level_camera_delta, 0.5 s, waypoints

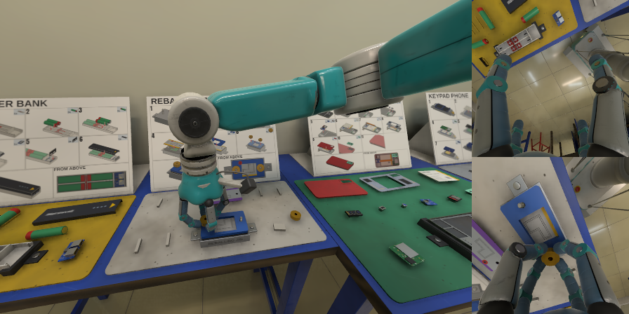R -61 266 238, 1 100 0, -89 1 -45, 19, tips 0 -15 122, 15 0 123, 0 18 122, -17 0 122. L -394 44 73, 0 100 0, 89 0 46, 126, tips 0 73 123, 73 0 123, 0 -73 123, -73 0 123. Base. Camera 313, 0 45 90, 100 0 0

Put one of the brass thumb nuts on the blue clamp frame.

R498500497500636500485t499510495i485503492m497481490r520502489 L500500500 B500500500
